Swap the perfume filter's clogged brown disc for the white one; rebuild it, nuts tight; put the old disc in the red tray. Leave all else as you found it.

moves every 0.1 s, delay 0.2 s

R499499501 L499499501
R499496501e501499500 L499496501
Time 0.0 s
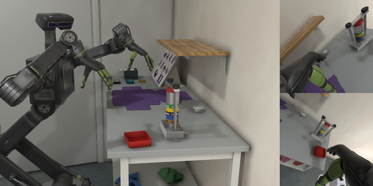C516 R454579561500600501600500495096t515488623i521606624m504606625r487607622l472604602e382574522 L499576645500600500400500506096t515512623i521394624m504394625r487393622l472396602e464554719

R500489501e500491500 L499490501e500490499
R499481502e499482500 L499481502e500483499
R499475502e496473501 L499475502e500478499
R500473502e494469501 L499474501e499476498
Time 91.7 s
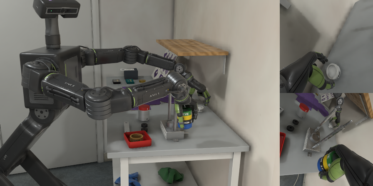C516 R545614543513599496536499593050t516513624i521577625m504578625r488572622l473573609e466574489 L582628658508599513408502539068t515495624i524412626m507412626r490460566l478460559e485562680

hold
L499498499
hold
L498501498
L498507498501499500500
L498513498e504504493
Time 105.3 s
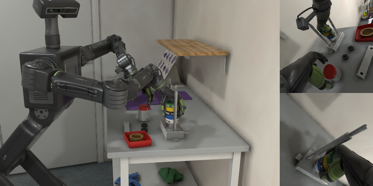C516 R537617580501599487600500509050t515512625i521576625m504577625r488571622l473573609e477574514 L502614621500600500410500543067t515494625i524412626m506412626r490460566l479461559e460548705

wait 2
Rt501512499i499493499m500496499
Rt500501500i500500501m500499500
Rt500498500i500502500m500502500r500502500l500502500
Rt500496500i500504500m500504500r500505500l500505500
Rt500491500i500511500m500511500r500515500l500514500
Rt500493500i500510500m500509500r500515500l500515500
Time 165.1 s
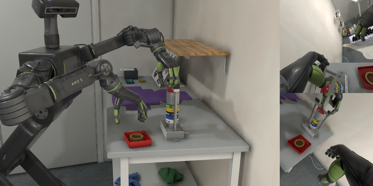C516 R490598511500600500592500539071t515504624i521590626m504590625r488590622l473590609e412566453 L527577565503600497437504577037t515480624i523428625m507429624r490459566l479461559e488534660

L517500522m499498501
L522501518m499495502
L523501510m499494502
L522501502i499495501
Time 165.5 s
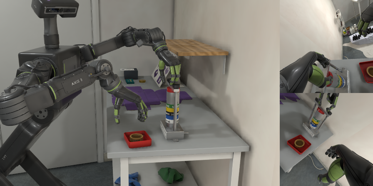C516 R490598511500600500592500539071t515504624i521590626m504590625r488590622l473590609e412566453 L531577572503600497437504578035t515480624i524430625m507431624r490459566l479461559e487536664

L516501493i499493501m500499500e504500486
L507500487i500494501e503497485
L496498484
L488497483i501499500
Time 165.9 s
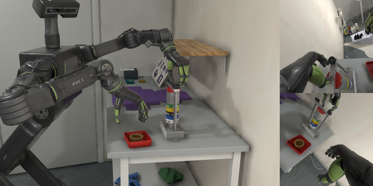C516 R491598511500600500592500539071t515504624i521590626m504590625r488590622l473590609e412566453 L540578571502600497437504577039t515480624i523426626m506427625r490459566l479461559e489538660

L480498481
L475498484i502505499
L475498490i501506499
L477499497
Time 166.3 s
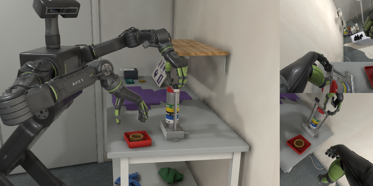C516 R491598511500600500592500539071t515504624i521590626m504590625r488590622l473590609e412566453 L536578565503600497436504577042t515480624i524423626m506423626r490459566l479461559e490536657

L484499507m501508499
L492499515i499500500m500506499
L496499518500492500500m500503499e494493512
L497500516500476500500e492482504
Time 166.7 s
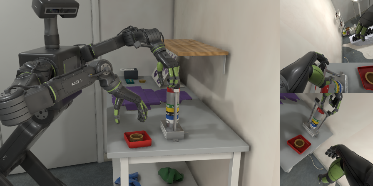C516 R490598511500600500592500539071t515504624i521590626m504590625r488590622l473590609e412566453 L527577565503600497437504578039t515480624i524427625m507427625r490459566l479461559e488535660

L499500514500464500500e492478494
L502501512500460501500m499498501e495480484
L504499508500460500500m500498501e497482475
L506498505500459500500m500498501e498484467
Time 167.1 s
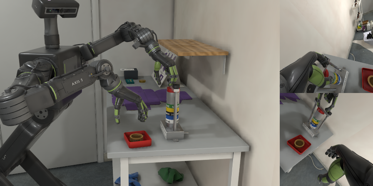C516 R491598511500600500592500539071t515504624i521590626m504590625r488590622l473590609e412566453 L527578571504600498413504548037t515480624i523427625m507429624r490459566l479461559e486529660

L507499500500459500500e499488460
L507498495500460500500m500499500e500492452
L509498490500461500500e500499445
L513499485500460500500e498507438
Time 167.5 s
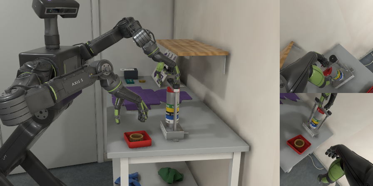C516 R491598511500600500592500539071t515504624i521590626m504590625r488590622l473590609e412566453 L530578572504600500401504489038t515480624i523427625m506427625r490459566l479461559e485522647

L514500483500462500500t500495500i500504500m500505500e500522439
L511499486500466500500e501531446
L509499492500470500500i500504500m500505500e497531451
L505499497500480500500t500496500i500499500m500505500
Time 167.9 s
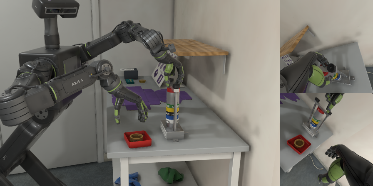C516 R491598511500600500592500539071t515504624i521590626m504590625r488590622l473590609e412566453 L537577564503600503428504431032t515477624i523429625m506431625r490459566l479461559e485529616

L501500500t500496500m500505500
L499499502500511499500t500496500m500500499
L499499502500529499500i500503500m500502499e513498535
L500499502499539500500t500493498i500506499m500506498r500500498l500499498
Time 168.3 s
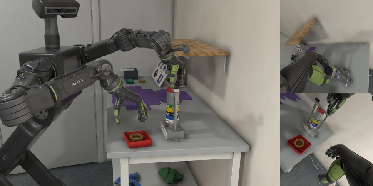C516 R491598511500600500592500539071t515504624i521590626m504590625r488590622l473590609e412566453 L538578563502600503439504421028t515474624i523428625m506433626r490459566l479461559e483534608

L501499502499547500500t500488496i500508498m500509497r500500497l501500497
L500499502500554500500r500500497l501500497
L500499502500557500500t501485496i499504499r500500497l501499498e507506556
L500499501499557500500r500500497l501500498
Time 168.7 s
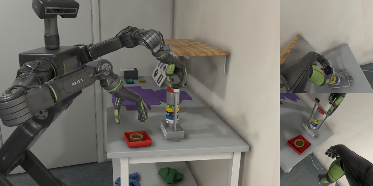C516 R491598511500600500592500539071t515504624i521590626m504590625r488590622l473590609e412566453 L538578563504600501402504483025t515473624i524433624m506434625r490459563l479461557e490534633

L499499501499554500500r500500497l500500498
L499498501499550500500t500486497r500500497l500500498e503520529
L499498501499547499500t499491498i500502500m500505499l500500498
L499498501500546499500r500499497l500499498
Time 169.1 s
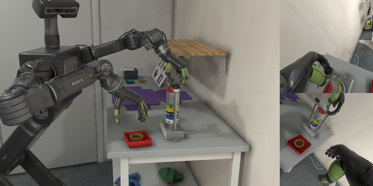C516 R491598511500600500592500539071t515504624i521590626m504590625r488590622l473590609e412566453 L538578563503600498415503553025t516473624i523433625m506434625r490460560l479460554e492539649

L500499501500544500500t498491498
L499499500499528500500t497490497i500504499m500506498l500499499
L498499500499511499500t495488497r500499499l500499499
Lt494486496i500505499m500506498
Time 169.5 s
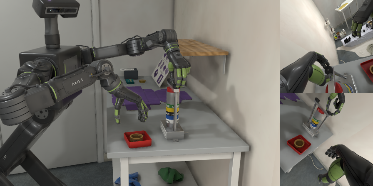C516 R491598511500600500592500539071t515504624i521590626m504590625r488590622l473590609e412566453 L538578563501600496463504593025t519473624i523432625m506435625r490459557l479459552e493548652

Lr500499499
Lt495489497i499504499m500505498
Lt498496499i500501500m500502499
Lt500501500i500499500m500499500r500501500
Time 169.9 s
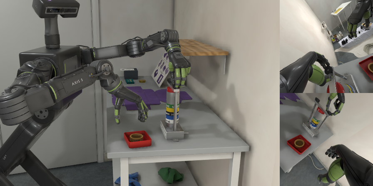C516 R491598511500600500592500539071t515504624i521590626m504590625r488590622l473590609e412566453 L538577563501600495467505594025t518473624i524433625m505435625r490458556l478459551e494549651

Lt500503500i500497500m500497500
Lt500504500i500495500m500495500
Li500498500
L500499502t500502500i500499500m500496500r500500501l500501501
Lt498501500m501497500r500501502l500501504
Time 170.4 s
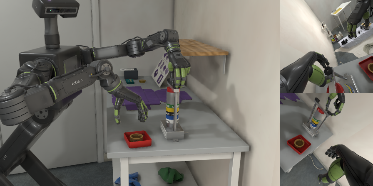C516 R491598511500600500592500539071t515504624i521590626m504590625r488590622l473590609e412566453 L538577563502600496467505594033t519477624i524429625m505431625r490459556l478459551e494549651

L499498502t497501500i500499500r500501506l500501503
L499493502l501501506
L498487502t498505500i500495500m500496500l501501504
L493488505500497500500t499517500i500483500m500484500r500500502l501501504
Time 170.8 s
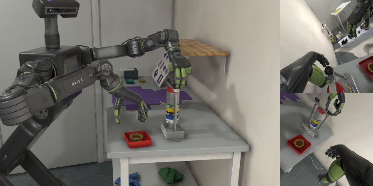C516 R491598511500600500592500539071t515504624i521590626m504590625r488590622l473590609e412566453 L538577563502600496467504594036t517479624i524428625m506427625r490460561l478460554e494549651

L486493511501494500500t499521500i500479500m500480500r500500502l500500502
L475495520501489501500r500500502e492488528
L465494527500484501500r500500502e487484538
L459492530500481501500e484486540
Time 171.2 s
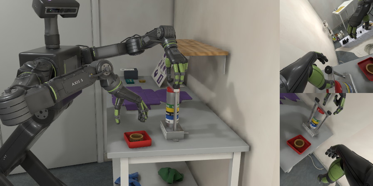C516 R491598511500600500592500539071t515504624i521590626m504590625r488590622l473590609e412566453 L534573566502600497461504592072t515497625i524409625m506410626r490460564l479461559e493547654

L457492531501480501500m500499500
L457493530501480501500
L457493530501480501500
L458493530501481501500
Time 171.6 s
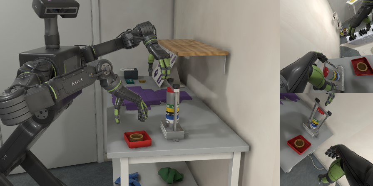C516 R491598511500600500592500539071t515504624i521590626m504590625r488590622l473590609e412566453 L517570579502600498437503577080t515501624i524406625m506406625r490460566l479461559e486540671

L458492530501481502500
L459492530501481502500e481483517
L460492529501482501500
L468494523501486501500
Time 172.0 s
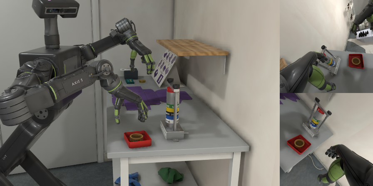C516 R491598511500600500592500539071t515504624i521590626m504590625r488590622l473590609e412566453 L496567593501600498415502553080t515501624i524406625m506406625r490460566l479461559e476533684

L479496515501491501500
L490497508501495501500
hold
L499499500
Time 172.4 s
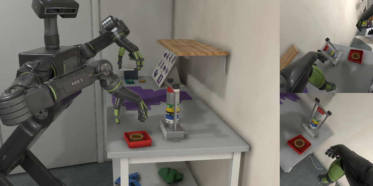C516 R491598511500600500592500539071t515504624i521590626m504590625r488590622l473590609e412566453 L487565601501600499408501539080t515501624i524406625m506406625r490460566l479461559e471529687

hold
hold
hold
hold
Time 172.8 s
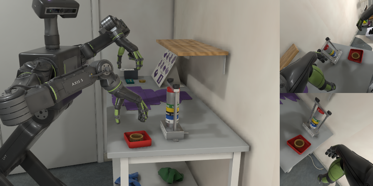C516 R491598511500600500592500539071t515504624i521590626m504590625r488590622l473590609e412566453 L487565601501600500408501539080t515501624i524406625m506406625r490460566l479461559e471529687

L498499501
hold
hold
hold
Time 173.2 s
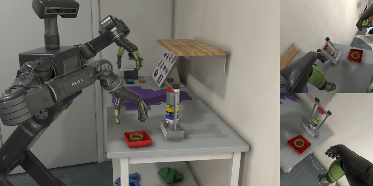C516 R491598511500600500592500539071t515504624i521590626m504590625r488590622l473590609e412566453 L486565601501600500408501539080t515501624i524406625m506406625r490460566l479461559e471529687

hold
hold
hold
hold
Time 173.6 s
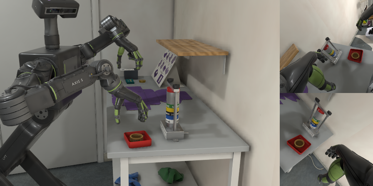C516 R491598511500600500592500539071t515504624i521590626m504590625r488590622l473590609e412566453 L486565601501600500408501539080t515501624i524406625m506406625r490460566l479461559e471529687

done
